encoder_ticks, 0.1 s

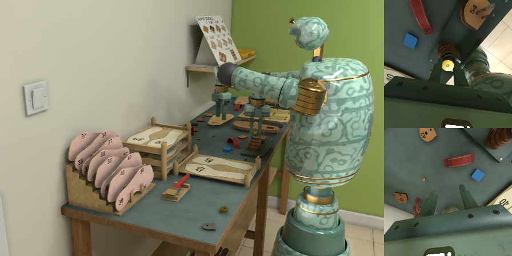R joints 82 30 -70 95 127 -132 -117, 498 -143 139, -3 -1 -100, -73 69 1, 52. L joints 108 -6 -105 105 121 -86 64, 312 -89 105, 1 1 -100, -94 -34 -2, 25. Torso joints 331. Base. Camera -67 1599 645, 36 -88 -30, -92 -39 2
2983,2389,1255,3128,3495,547,719,52,3275,1977,853,3238,3425,1069,2771,25,331,0,0,2048

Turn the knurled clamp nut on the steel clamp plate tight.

2985,2388,1254,3128,3496,547,720,52,3224,1992,893,3239,3415,995,2469,0,331,0,0,2048
